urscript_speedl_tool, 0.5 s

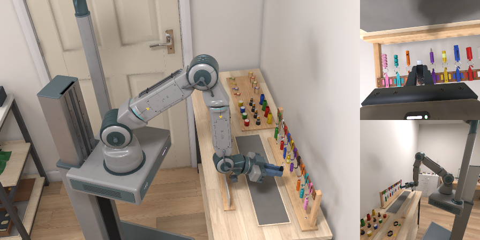R 291 1090 1028, 93 37 6, -6 -1 100, 16. Base. Camera 1218, -5 62 78, 100 7 0

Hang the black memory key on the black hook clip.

speedl(in_tool([0.008, 0.001, 0.094, -0.01, 0.02, 0.01]), a=5)
rq_move(255)
set_base([0.000, 0.000, 0.000])
